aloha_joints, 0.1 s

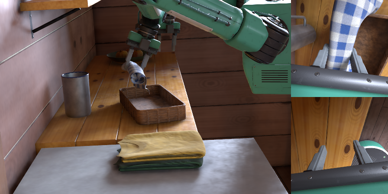R joints 117 69 -111 105 -82 87 -91, 553 -422 919, 9 2 -100, -81 -58 -9, 60. L joints 122 28 -113 118 90 -81 23, 534 111 935, 36 19 -91, -82 -40 -41, 45. Torso joints 488. Base. Camera -13 1717 1261, 29 -92 -25, -96 -29 -6
[2.134, 0.484, -1.973, 2.061, 1.566, -1.408, 0.398, 0.41, 2.045, 1.211, -1.942, 1.837, -1.427, 1.513, -1.591, 0.54, 0.488, 0.000, 0.000, 0.000]

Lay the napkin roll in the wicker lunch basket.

[2.176, 0.578, -2.025, 2.167, 1.482, -1.437, 0.452, 0.36, 2.045, 1.211, -1.941, 1.836, -1.427, 1.513, -1.591, 0.54, 0.488, 0.000, 0.000, 0.000]
